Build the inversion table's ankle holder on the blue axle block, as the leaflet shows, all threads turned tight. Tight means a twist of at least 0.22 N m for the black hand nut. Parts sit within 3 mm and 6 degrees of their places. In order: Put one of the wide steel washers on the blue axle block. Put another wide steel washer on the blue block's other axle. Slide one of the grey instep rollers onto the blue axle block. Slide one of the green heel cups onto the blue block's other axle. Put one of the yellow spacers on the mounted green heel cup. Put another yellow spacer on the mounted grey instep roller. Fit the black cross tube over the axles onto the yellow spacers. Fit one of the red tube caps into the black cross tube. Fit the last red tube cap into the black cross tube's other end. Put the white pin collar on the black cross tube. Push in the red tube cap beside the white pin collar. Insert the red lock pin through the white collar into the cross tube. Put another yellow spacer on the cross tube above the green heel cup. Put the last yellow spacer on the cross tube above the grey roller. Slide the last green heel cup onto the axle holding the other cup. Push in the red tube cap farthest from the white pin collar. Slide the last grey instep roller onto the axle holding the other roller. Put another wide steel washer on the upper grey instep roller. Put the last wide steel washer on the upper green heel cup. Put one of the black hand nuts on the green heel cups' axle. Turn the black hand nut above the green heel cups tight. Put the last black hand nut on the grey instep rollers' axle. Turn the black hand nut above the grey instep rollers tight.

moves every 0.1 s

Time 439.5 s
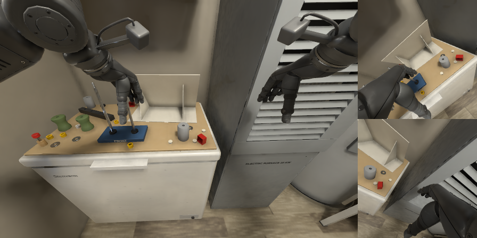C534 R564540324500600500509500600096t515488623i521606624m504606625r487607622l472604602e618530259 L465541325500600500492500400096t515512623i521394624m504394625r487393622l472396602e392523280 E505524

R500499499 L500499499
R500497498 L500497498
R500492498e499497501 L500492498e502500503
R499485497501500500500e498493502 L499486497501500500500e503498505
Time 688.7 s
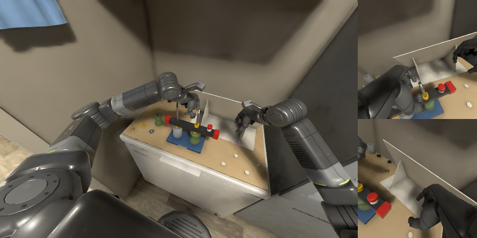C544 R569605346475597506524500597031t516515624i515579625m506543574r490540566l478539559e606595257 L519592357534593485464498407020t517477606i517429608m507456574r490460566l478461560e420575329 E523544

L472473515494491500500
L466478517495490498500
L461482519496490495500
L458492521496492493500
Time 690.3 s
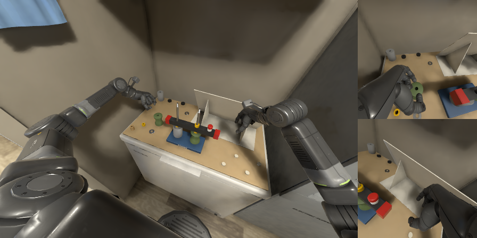C544 R569604346475597506524500597031t516515624i515579625m506543574r490540566l478539559e607595257 L459616392553580472473484405020t517477606i517429608m507456574r490460566l478461560e394577311 E523544

L469544499508488504500
L471543501507491504500e488502485
L473542501507493503500e492503489
L474539500506494503500
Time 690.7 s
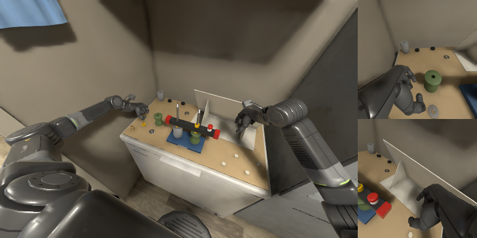C544 R569605346475597506524500597031t516515624i515579625m506543574r490540566l478539559e607595257 L446635393552585488487494401020t517477606i517429608m507456574r490460566l478461560e388578304 E523544

L478533500505495503500
L483526500504496502500
L488519500503497501500
L493509500502498501500
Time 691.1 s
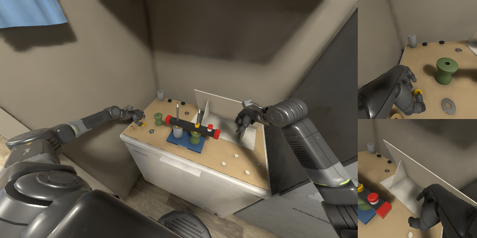C544 R569604346475597506524500597031t516515624i515579625m506543574r490540566l478539559e607595257 L438647394550586496493499400020t517477606i517429608m507456574r490460566l478461560e388581301 E523544

L498502499
hold
hold
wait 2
L501498499
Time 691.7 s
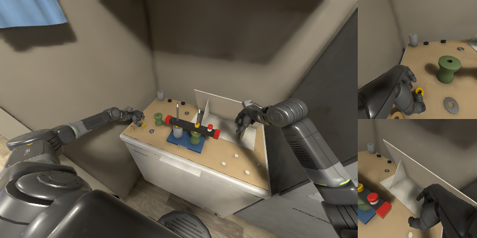C544 R569604346475597506524500597031t516515624i515579625m506543574r490540566l478539559e607595257 L437648394550587497494500400020t517477606i517429608m507456574r490460566l478461560e388581301 E523544

L502497499
hold
hold
hold
L501505497
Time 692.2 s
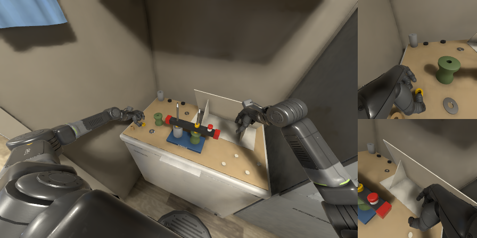C544 R569604346475597506524500597031t516515624i515579625m506543574r490540566l478539559e607595257 L437648394550587497494500400020t517477606i517429608m507456574r490460566l478461560e388581301 E523544

L502511495
L503514495
L502511498
L501506499
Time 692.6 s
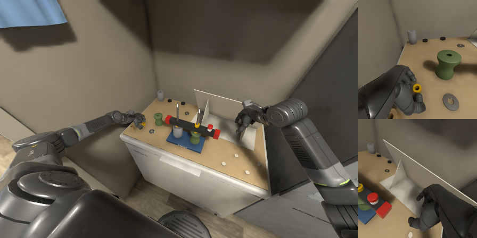C544 R569604346475597506524500597031t516515624i515579625m506543574r490540566l478539559e607595257 L438654393550587497494500400020t517477606i517429608m507456574r490460566l478461560e389584301 E523544

hold
hold
Lt500498501i500503500
Lt501495501i501505500
Li501505500
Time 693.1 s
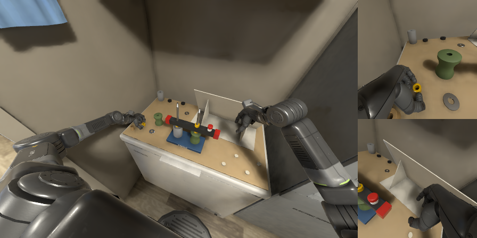C544 R569604346475597506524500597031t516515624i515579625m506543574r490540566l478539559e607595257 L438654393550587497494500400015t517474607i517432608m507456574r490460566l478461560e389585301 E523544

Lt500497500i500505500
Li500505500
Lt500499500i501505500
Lt500500499i500501500
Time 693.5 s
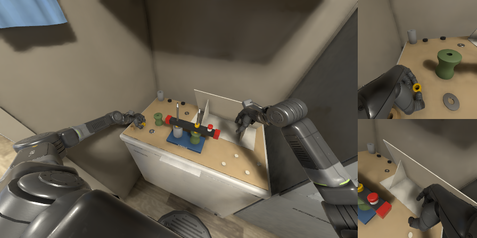C544 R569604346475597506524500597031t516515624i515579625m506543574r490540566l478539559e607595257 L438654393550587497494500400011t517473607i518437608m507456574r490460566l478461560e389585301 E523544

Lt500498498i500503498r500500499l501499499
Lt500494497i501506496m500500497r500500497l501500497
Lt501492497i502508496l501500497
Lm500500497r500500497l501500497
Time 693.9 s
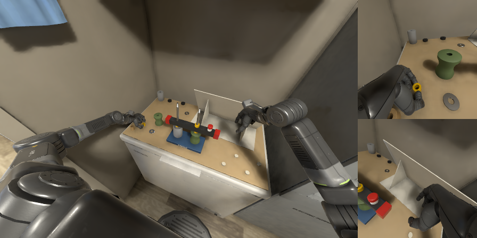C544 R569604346475597506524500597031t516515624i515579625m506543574r490540566l478539559e607595257 L438654393550587497494500400009t517471606i518437607m507456571r491460564l479461557e389585301 E523544

Lt501492497i501510496m500500497r500500497l501500497
Lt501491497i501510496m500500497
Lm500500497r500500497l500500498
Lm500500497r499500497l500500498
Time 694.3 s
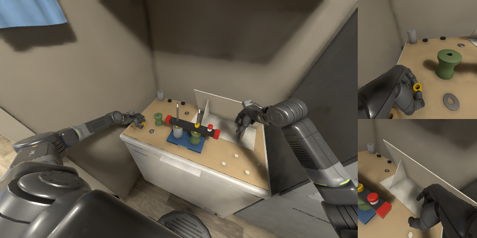C544 R569604346475597506524500597031t516515624i515579625m506543574r490540566l478539559e607595257 L438654393550587497494500400009t518471607i518438608m507456567r491460560l479461554e389585301 E523544

hold
L501492499m500500497r500499498l500499498
L502484498500501500500
L508472498499504499500
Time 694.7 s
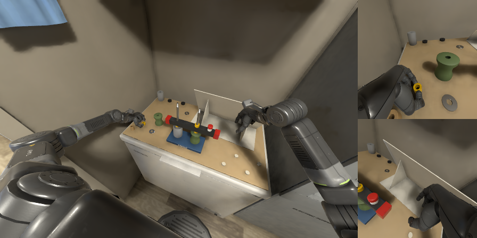C544 R569604346475597506524500597031t516515624i515579625m506543574r490540566l478539559e607595257 L439650393550587496493500400009t518470607i518438608m507456564r491460558l479460552e389583301 E523544

L516464497497507498500m500499498r499499499l500499499
L525458495495511497500
L532455494494515497500
L537455493493517498500r500499499l500499499
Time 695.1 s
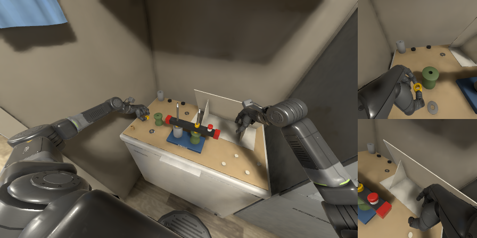C544 R569604346475597506524500597031t516515624i515579625m506543574r490540566l478539559e607595257 L450633391551584481475493403009t518470607i518438608m507455563r490459557l478459551e389579304 E523544

L540457492492516500500
L541459490493514503500e519494523
L542459488495512504500e518491521
L541460485499508504500
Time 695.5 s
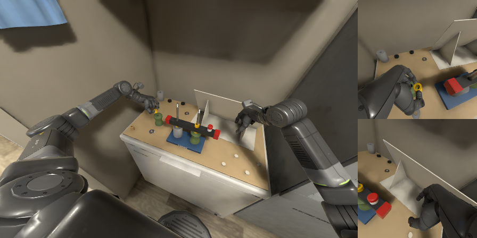C544 R569605346475597506524500597031t516515624i515579625m506543574r490540566l478539559e607595256 L464618387544583466459484410009t518470607i518438608m507455563r490458556l478458551e396577312 E523544

L540460481503504502500
L539461478505501499500
L537462476506498497500
L534462476506496496500
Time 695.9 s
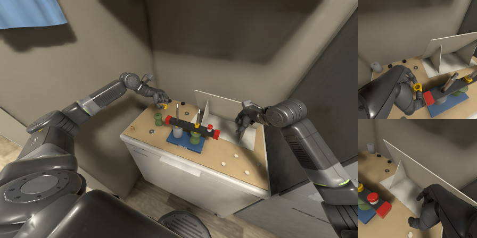C544 R569605346475597506524500597031t516515624i515579625m506543574r490540566l478539559e607595257 L480603379542585470457489410009t518470607i518438608m507455563r490458556l478458551e397574314 E523544

L532463477506496495500
L527465481505497497500
L523467484504499499500
L517472488503501501500
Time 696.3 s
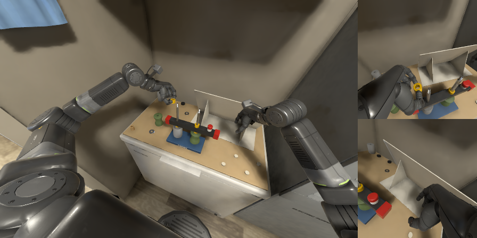C544 R569605346475597506524500597031t516515624i515579625m506543574r490540566l478539559e607595257 L493587371547586479461498408009t518470607i518438608m507455563r490458556l478458551e398572316 E523544

L513479492503502501500
L507488495
hold
hold
hold
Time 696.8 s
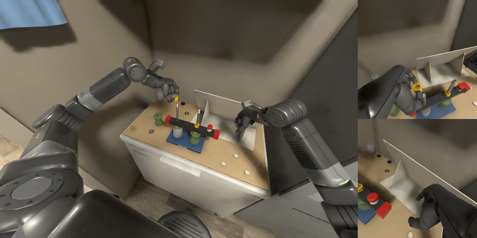C544 R569605346475597506524500597031t516515624i515579625m506543574r490540566l478539559e607595257 L495583370546587480459500409009t518470607i518438608m507455563r490458556l478458551e400571318 E523544

hold
hold
hold
L501500499
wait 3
L501499497
